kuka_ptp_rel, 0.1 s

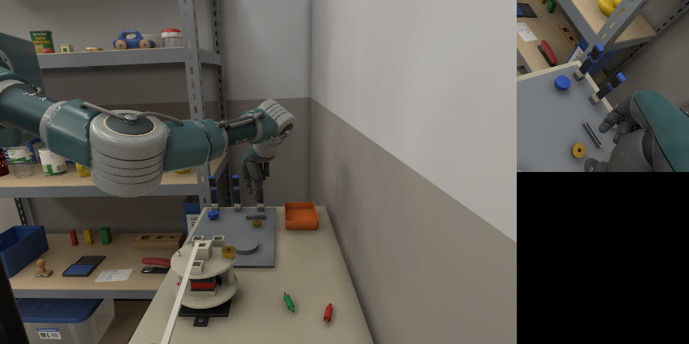R joints 64 33 -66 72 99 -75 -65, 582 -66 106, 0 0 -100, -10 100 0, 21, tips 15 22 124, 15 72 125, 6 43 74, -10 40 66, -21 39 59. Torso joints 812. Base. Camera 389 -794 397, 26 92 -30, 96 -29 -4

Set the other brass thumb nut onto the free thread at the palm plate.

PTP_REL {A1 -0.97, A2 -1.97, A3 -0.16, A4 -3.28, A5 -0.32, A6 -0.04, A7 -3.89}
